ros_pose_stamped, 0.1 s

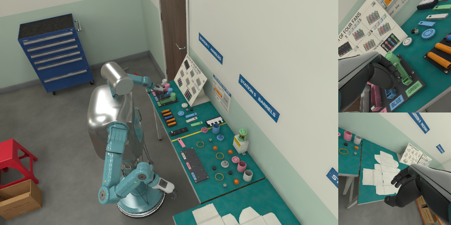R 287 -521 330, 1 0 -100, 91 -42 1, 38, tips 15 20 125, 21 73 125, 4 73 125. L 293 520 79, 1 -1 -100, -98 -22 -1, 3, tips 15 -37 124, 21 -55 125, 4 -55 125. Base. Camera 324 -1121 1536, 1 70 -71, 99 -9 -7
right_pose: {position: {x: 0.2873, y: -0.5207, z: 0.3300}, orientation: {x: 0.843, y: 0.537, z: 0.004, w: 0.001}}
right_gripper: {position: 0.0381}
right_thumb: {thumb_x: 0.0151, thumb_y: 0.0203, thumb_z: 0.1245}
right_index: {index_x: 0.0213, index_y: 0.0734, index_z: 0.1255}
right_middle: {middle_x: 0.0044, middle_y: 0.0735, middle_z: 0.1249}
left_pose: {position: {x: 0.2930, y: 0.5201, z: 0.0791}, orientation: {x: 0.782, y: -0.624, z: 0.006, w: 0.000}}
left_gripper: {position: 0.0026}
left_thumb: {thumb_x: 0.0149, thumb_y: -0.0370, thumb_z: 0.1240}
left_index: {index_x: 0.0210, index_y: -0.0546, index_z: 0.1252}
left_middle: {middle_x: 0.0039, middle_y: -0.0547, middle_z: 0.1250}
base: {forward: 0.0000, left: 0.0000, turn_left: 0.000}

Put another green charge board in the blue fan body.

right_pose: {position: {x: 0.2874, y: -0.5207, z: 0.3301}, orientation: {x: 0.843, y: 0.537, z: 0.004, w: 0.001}}
right_thumb: {thumb_x: 0.0155, thumb_y: 0.0195, thumb_z: 0.1246}
left_pose: {position: {x: 0.2802, y: 0.5678, z: 0.0751}, orientation: {x: 0.784, y: -0.620, z: 0.001, w: -0.001}}
left_gripper: {position: 0.0000}
left_thumb: {thumb_x: 0.0153, thumb_y: -0.0461, thumb_z: 0.1210}
left_index: {index_x: 0.0202, index_y: -0.0472, index_z: 0.1227}
left_middle: {middle_x: 0.0043, middle_y: -0.0517, middle_z: 0.1240}
base: {forward: 0.0000, left: 0.0001, turn_left: 0.000}
